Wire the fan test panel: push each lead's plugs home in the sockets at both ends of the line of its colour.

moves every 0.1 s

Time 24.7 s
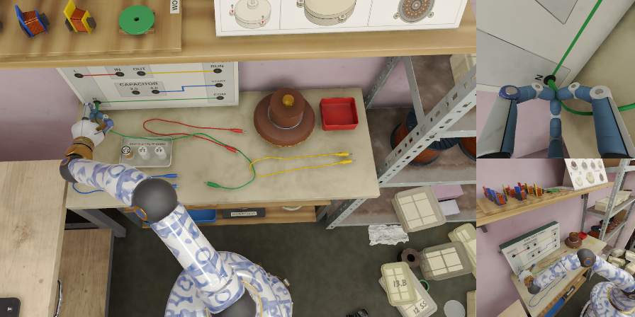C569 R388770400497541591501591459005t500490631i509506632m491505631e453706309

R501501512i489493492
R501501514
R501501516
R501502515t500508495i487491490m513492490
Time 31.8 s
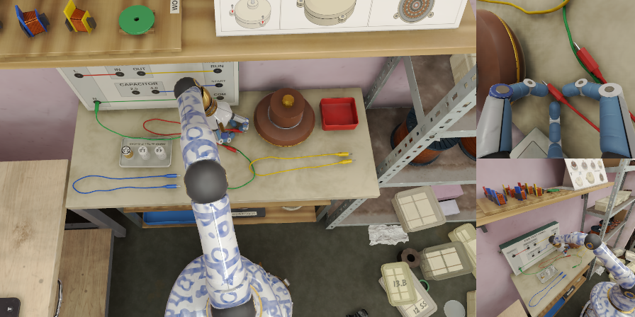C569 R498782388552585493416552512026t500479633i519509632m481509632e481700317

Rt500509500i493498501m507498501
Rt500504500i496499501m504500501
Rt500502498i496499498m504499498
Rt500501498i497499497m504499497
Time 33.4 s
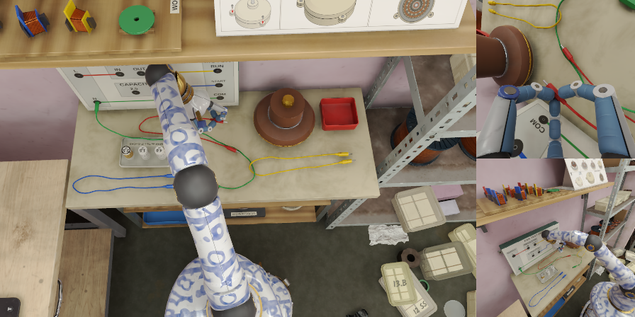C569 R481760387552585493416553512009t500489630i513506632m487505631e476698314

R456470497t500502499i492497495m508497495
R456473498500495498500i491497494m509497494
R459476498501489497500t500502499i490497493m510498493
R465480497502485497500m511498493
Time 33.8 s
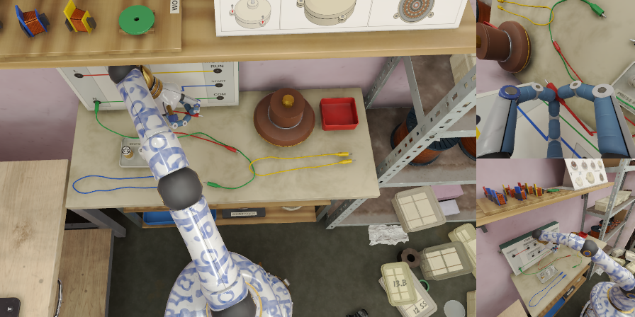C569 R464749386555584500416555504008t500491629i512505631m487504631e467702314

R471485498503483497500i489497493
R475488498503481496500
R476488498503481496500
R476488499504481497500m512498492
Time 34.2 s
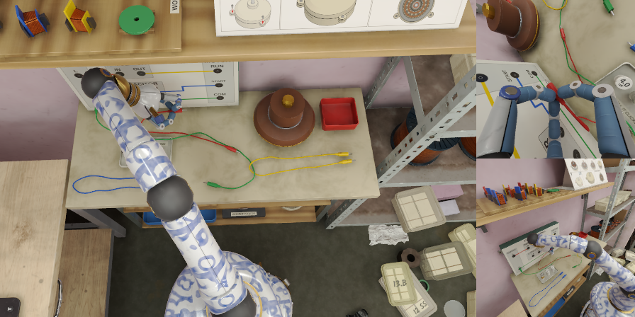C569 R453743386557580518421559484008t500491629i512505631m487504632e463698308

R476489499504481498500
R475489499504481498500t500500501
R475490499504481498500i489498492
R475491499504481499500i488498492m512499492
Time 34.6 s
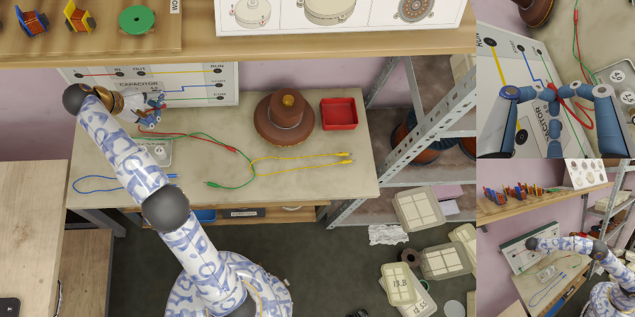C569 R442739386552577537430563467008t500491629i512505632m487505631e462692301

R476491499505481499500
R476491499505482499500
R476491499505482500500
R475492499504481500500
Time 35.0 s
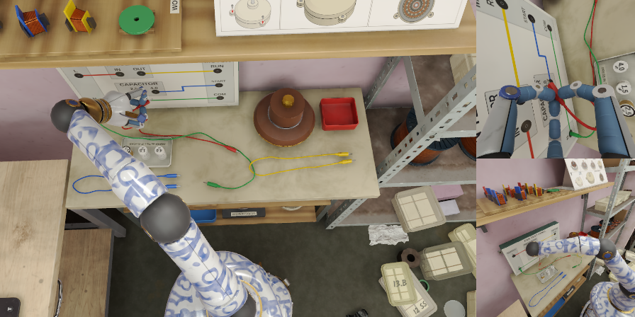C569 R432735387541573555441567455008t500490630i512506632m488505631e463687295

R476493499504481500500m512499492
R476494500505481501500
R476494499505481501500
R476494499505481501500i489497492
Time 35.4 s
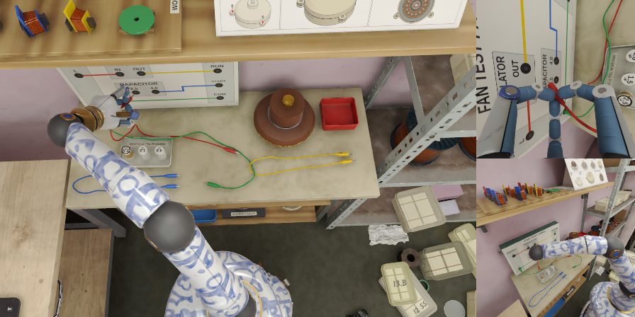C569 R421733387524569569455570445008t500490630i512506632m488505631e466683290

R475496499504481502500m513499491
R475497499504481502500t500500501
R476497499504481502500
R475498500504481503500
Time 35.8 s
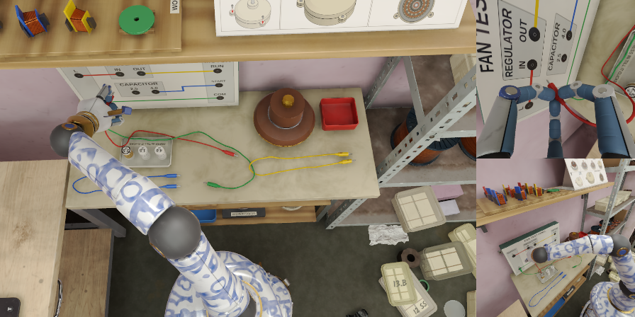C569 R410731387502565576469573439008t500490630i512506632m488506631e469681286

R473498501504482503500
R466499502503484503500e495502502
R459501504502487502500
R460503509501492502500
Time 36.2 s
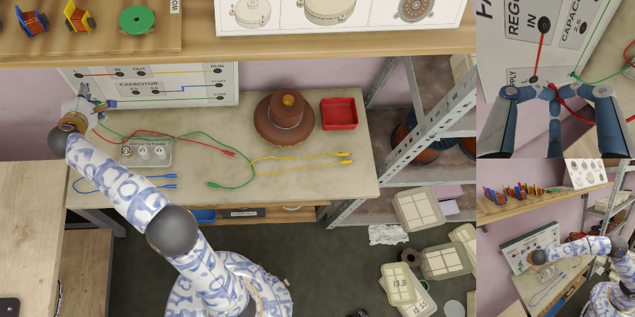C569 R394731389485561577480575437008t500490631i512506632m488506631e467682287

R470505514
R482504515
R492503512
R498501507i488498491
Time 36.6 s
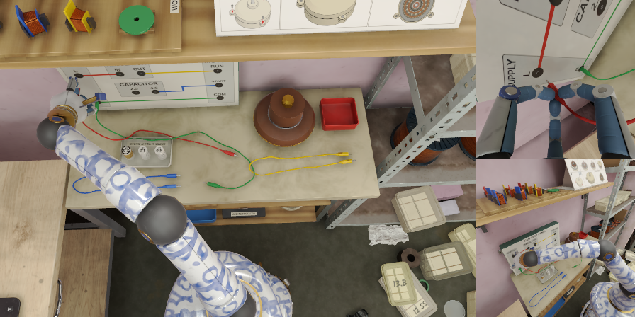C569 R388733394483561577480575436008t500490631i512506632m488506631e461688294

hold
hold
hold
hold
R500498504
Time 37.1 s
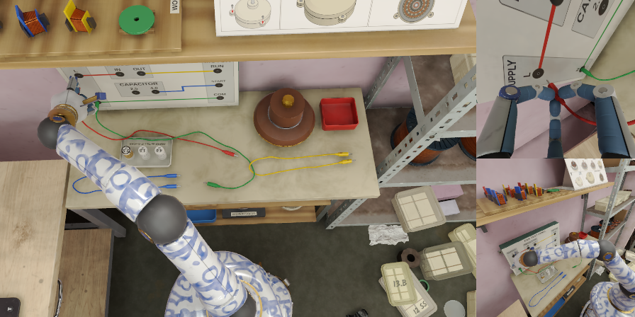C569 R388732395483561577480575437009t500490631i513506631m488506631e461688294

R500497508
R500496510i488498492
R499497510
R499497508
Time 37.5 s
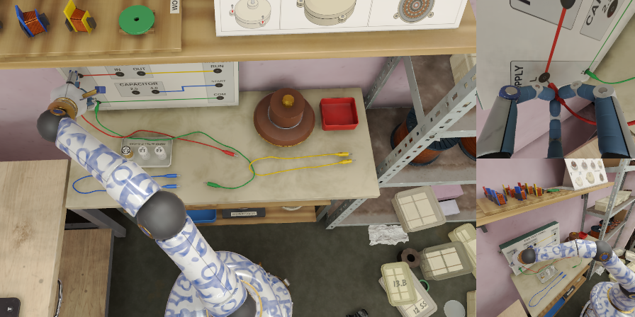C569 R387731399483561577480575437009t500490631i513506631m488506631e460690297

R500499507t500500501
R500499506
R501500505i487498492
R501500505
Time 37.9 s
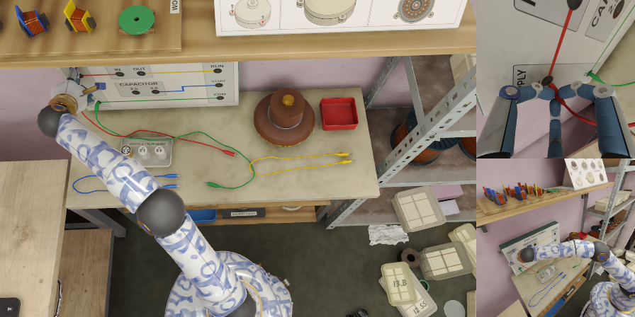C569 R387731401483561577480575437009t500490631i513506631m488506631e459692299

R502499506
R502499507m512498492
R501500507t500500499
hold
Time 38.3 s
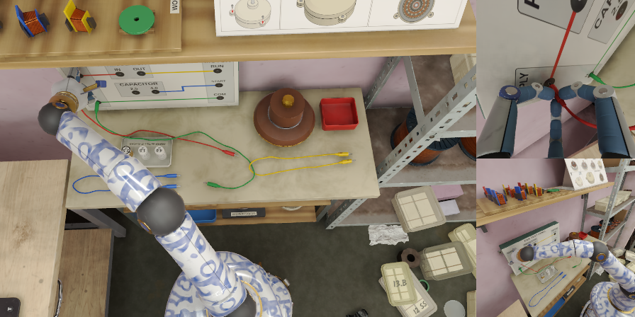C569 R388731402483561577480575437009t500490631i512507631m489507631e459693300

Ri488497493
Rt500503497i491495495m509494495
Ri491495494
hold
Rm509495494
R500500501
Rt500502499
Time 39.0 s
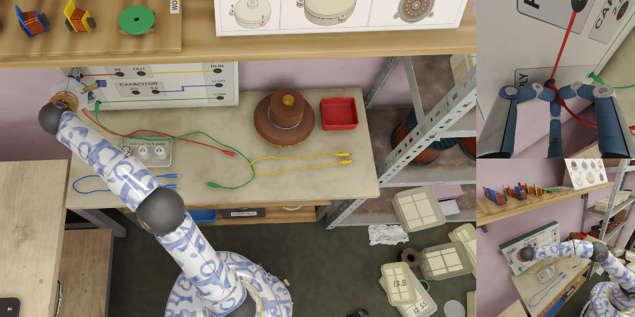C569 R388731402483561577480575437008t500491629i512506631m488506631e459693300

hold
Rm509496494
R500500500
hold
Ri490496494
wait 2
Rt500501499i495498497m505498497
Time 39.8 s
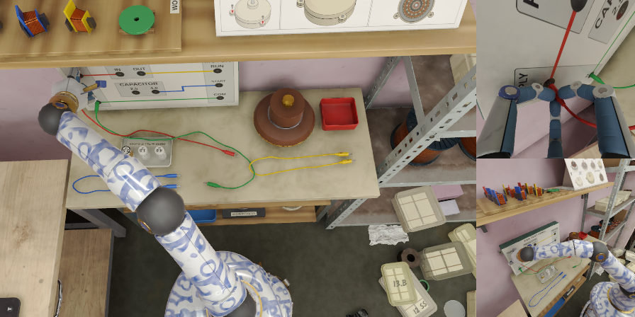C569 R388731402483561578480575437008t500490629i512506631m488506631e459693300

Rt500499500i500500499m501500500
Ri501501500m499501500
Rt500498500i502501500m498501500
Rt500498500i501501500
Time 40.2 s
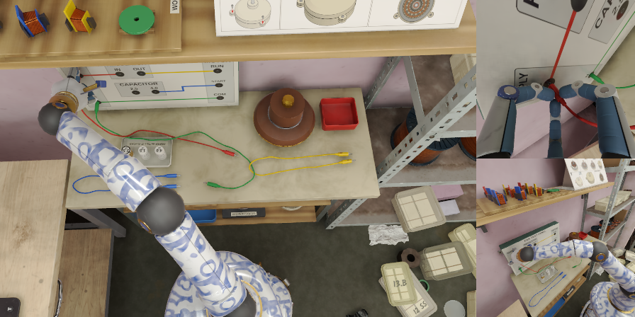C569 R388731402483561578480575437012t500489629i514507631m487507631e459693300

hold
R501500500503500497500
R501501498508500492500
R500501496512501489500t500498501
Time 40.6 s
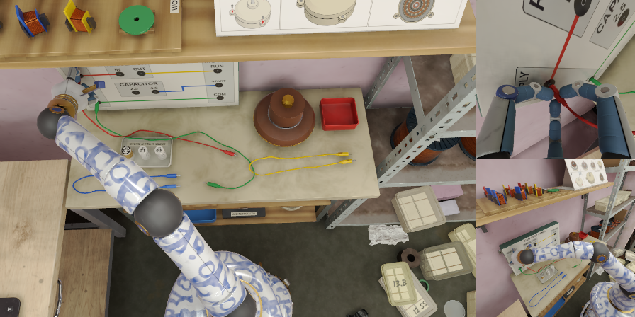C569 R388731402487556582486581442013t500488629i514507631m486507631e458692298

R499501494513501489500t500497502i500500501m500501501
R500502493513501489500t500497502i500501501m499501501
R500502493513501488500t500497502
R500501495510501491500m499501501
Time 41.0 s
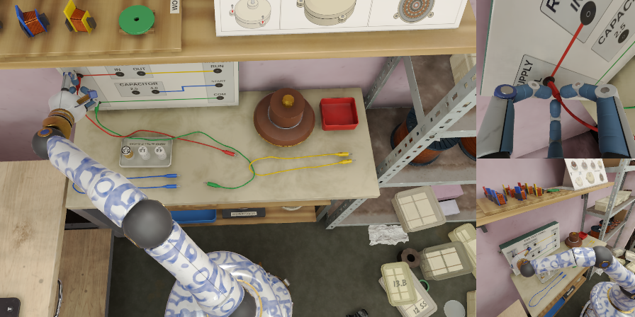C569 R388732400496544590498590456016t500485631i514508632m486508632e453692293

hold
R501500500
hold
hold
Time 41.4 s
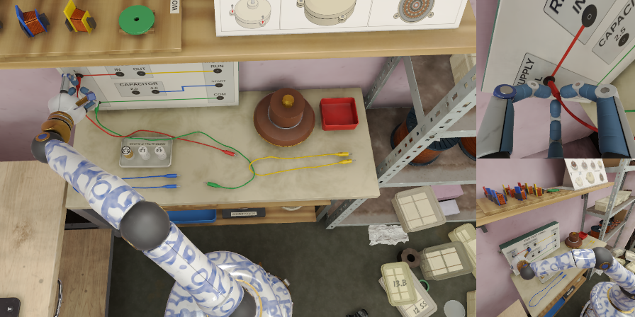C569 R388732399498540591501592460017t500484632i514508632m485508633e452692292

Rt500505501i496498501m504498500
hold
Rt500505500i496498500m504498500
Rt500501499i498499499m502499499
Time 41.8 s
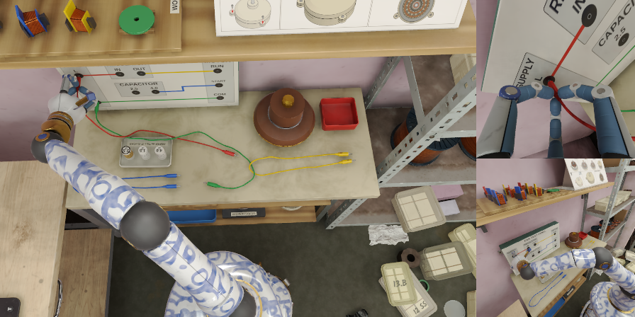C569 R388732399498540591501591460009t500488633i511506633m489506633e452692292

Rt500505496i493496495m507496495
Rt500508494i488493491m512493491
R500500501t500510494i486492489m514492489
R500500504t500508495i488493491m512493491
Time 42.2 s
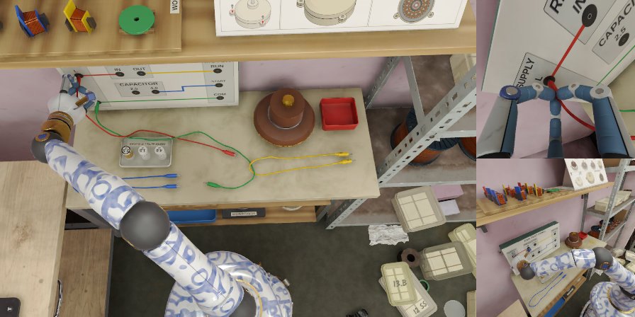C569 R388732399498540591501592460005t500491631i509505632m490505631e452692292

R500500507i487493490
R500501510i488493491m512493491
R500501511i489494492m511494492
R501501513t500507496
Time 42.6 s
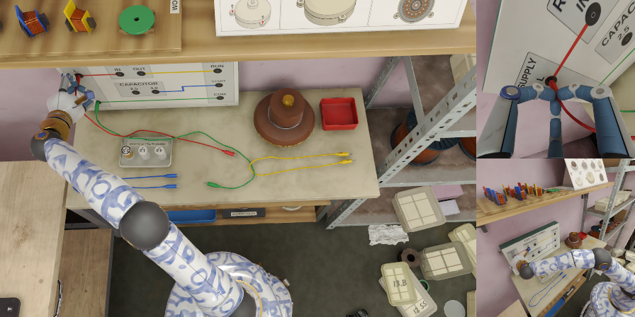C569 R387731400497540591501592460005t500491630i510506631m490506631e451693293

R501502515
R501502516
R501502515t500504498i490494494m509494494
Rt500501500i493495497m506495497
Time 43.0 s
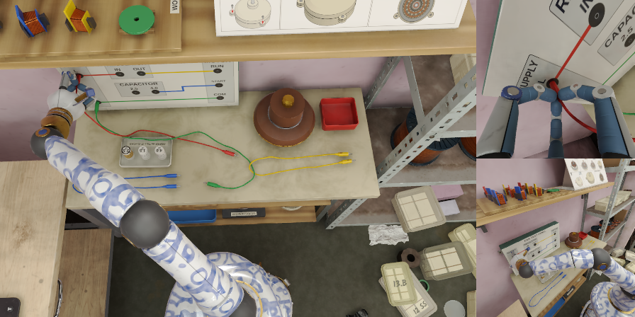C569 R387731402497540591501591460005t500493629i511507630m490507630e451694294

R502503510t500499501i495496499m504496499
R502503503
R502503501
hold
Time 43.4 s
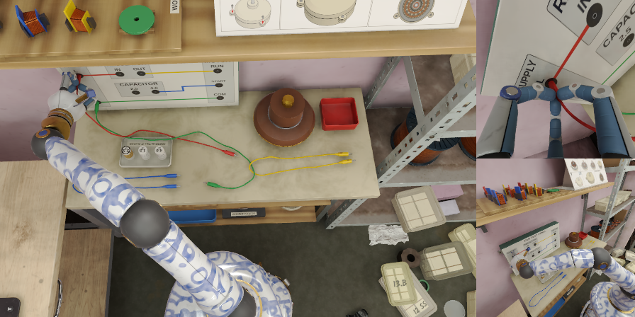C569 R388731401497540591501592460005t500491630i510505631m490505631e452693293

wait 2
R501501506
R501501508
R501501510
R501501512
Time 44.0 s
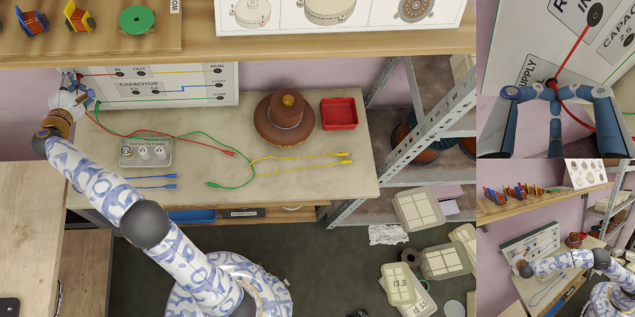C569 R387731401497540591501591460005t500491631i511506631m491506631e451694294

R501501514
R501502515
R502502517
R502502518
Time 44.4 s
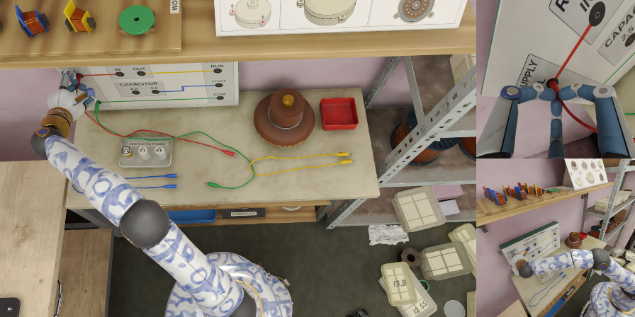C569 R387731402497541591501591459006t500491630i512507629m491507629e451694295

R502502518
R502502517i494496501
R502502512
R502502507
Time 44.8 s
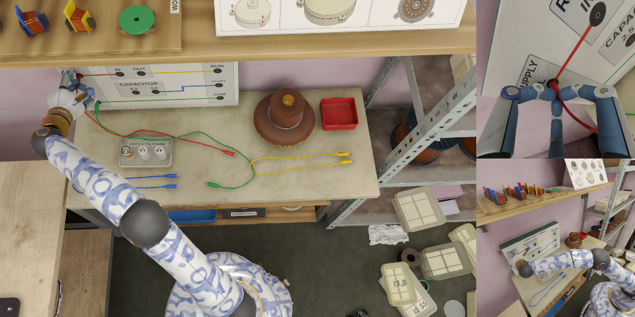C569 R387731402497541591501591459006t500492630i512507629m491507629e451694295

R503502503
R503502500
hold
R502501502t500502499
hold
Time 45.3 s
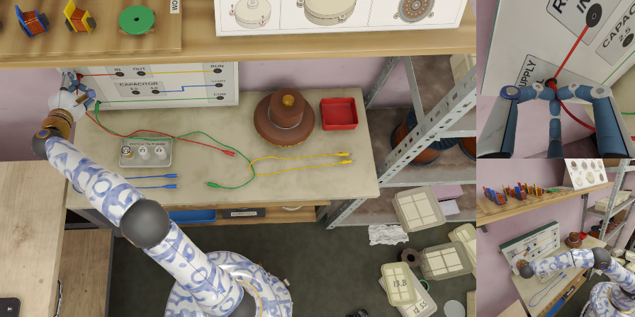C569 R388731401498540591501592460005t500490631i510505631m490505631e452693293

hold
R501501502t500501499m503499498
R501500499t500496500i502502500m499502500
R502497490t500490501i507505501m494505501
R504492479t500489501i509506501m492506501
R513487469499502500500m493505501
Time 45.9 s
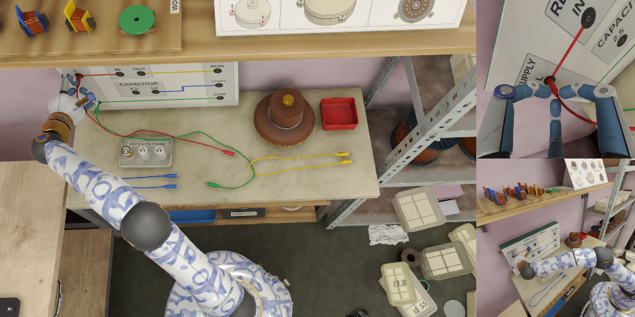C569 R388731399498540591501591460014t500484632i513507632m487507632e453690291

R523486467498506500500
R530493474496512500500m498501500
R532502483495517500500
R529508490494519500500
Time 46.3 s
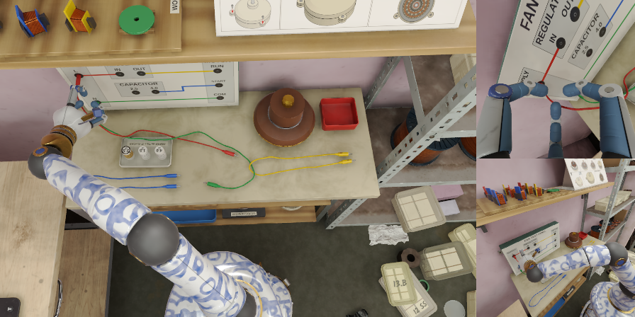C569 R400728386510544589494590456027t500478632i518510632m481511632e458684284

R527509493494519500500
R526510494494519501500
R525511494494519501500
R525511495495519502500
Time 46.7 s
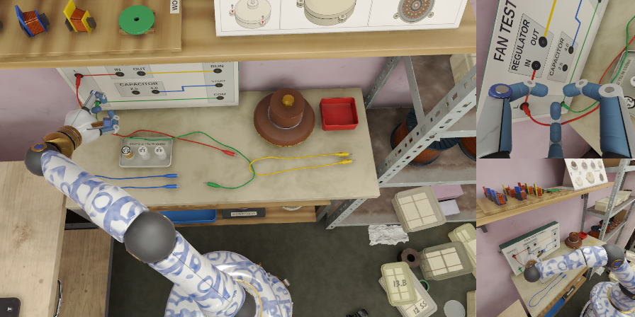C569 R411732383532552580481586452027t500478632i518510632m481511632e456686286

R523510496495518502500
R515506497497512501500
hold
hold
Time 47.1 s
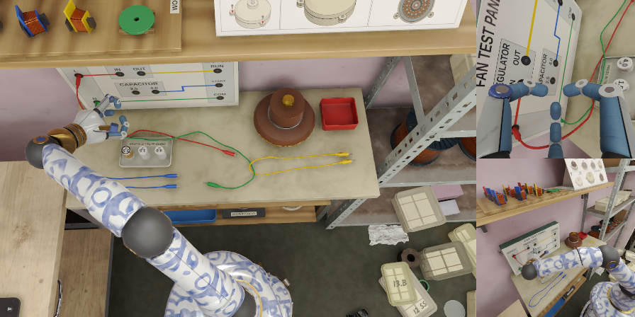C569 R417735381543556571471583453027t500478632i518510632m481511632e454688288

R500500500
hold
R506504502499503502500
R521514506497511505500
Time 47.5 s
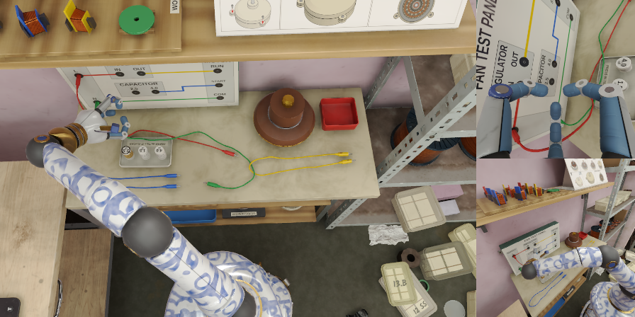C569 R419736381545557569468582453027t500478632i518510632m481511632e455688288

R541528510496522510500
R560541511494533514500e514508528
R573548507493542516500e522511536
R580550500493548517500e529513539
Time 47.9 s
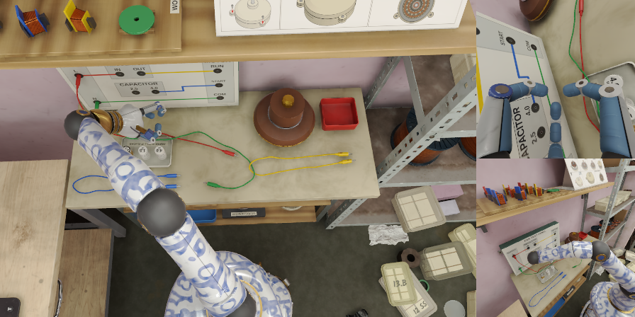C569 R445754383558572537432568473027t500478632i518510632m481511632e460691298

R577548492493551515500e534514538
R570542486493550513500e536514535
R556533485494544510500e534512528
R541523485495534507500e529510521
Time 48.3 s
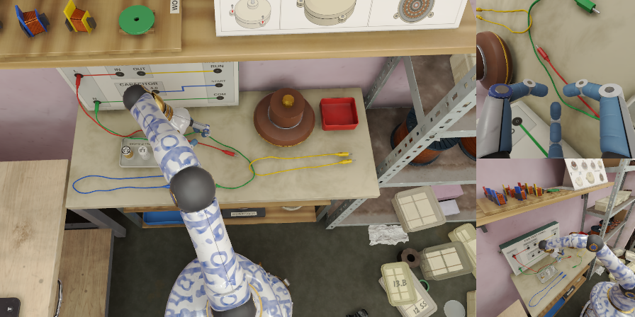C569 R472771376554584491418554520027t500478632i518510632m481511632e474696312

R526513489496523504500
R512505495497511502500
hold
hold
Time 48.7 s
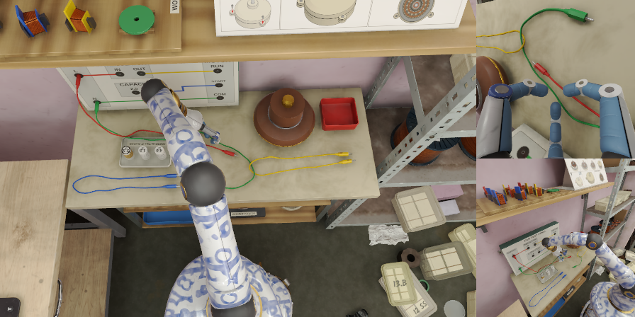C569 R477774374549585481421553530027t500478632i518510632m481511632e480698315

R500500500
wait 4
R509500496t500504500i497498500m503498500
R520502492t500503499i497498498m503498498
R530506488t500508496i490494494m510494494
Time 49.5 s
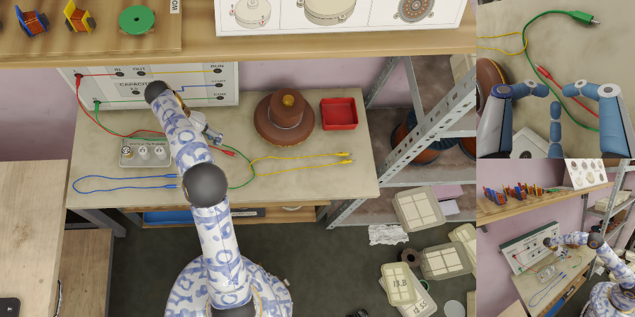C569 R480774372549585481421553530022t500481632i517509632m483510632e481696314

R532511487t500500499i499500500m501499500
R525516489500500499500t500504498i493497497m506496497
R515518494t500498503i503502504m497502504
R507516498t500502500i497498499m503499499
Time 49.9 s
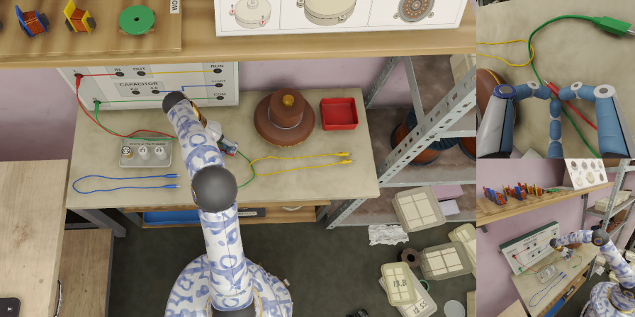C569 R491780368550584481421554530012t500485630i511507630m488506630e486693311

R503511499t500498502i504502503m496502503
R501506499m497503502
Ri504504502m497504503
Ri504504503m497505504
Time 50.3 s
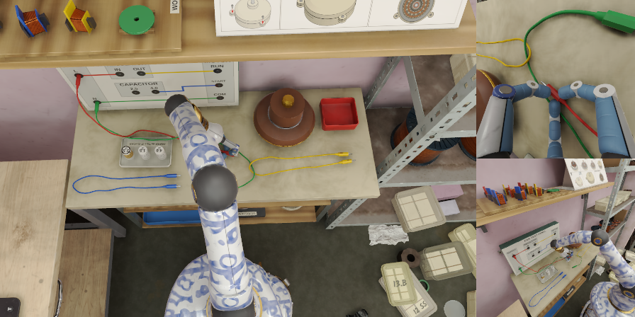C569 R491782368550585482421553530015t500483632i513506631m486506630e486693312

R500504500500500500500i505505503m496505504
Rm496505504
Ri505505503m495506504
Ri505506503
Ri505506504m495507505
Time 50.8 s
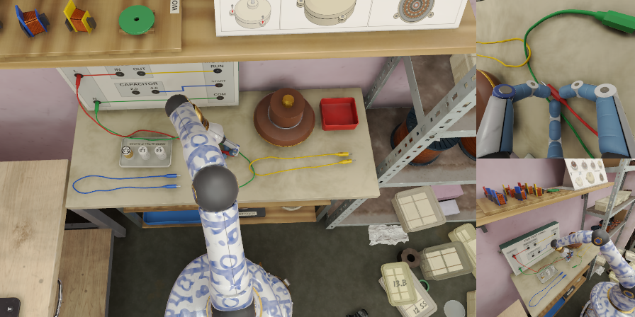C569 R491782368549585482421553531016t500483632i514507631m487507631e486693311

Rt500503500i501503502m499503503
R500504500t500505500i497500501m502500502
Rt500505500i497499501m503499501
Rt500499501i496499501m504499501
Rt500499501i499501500m501501500
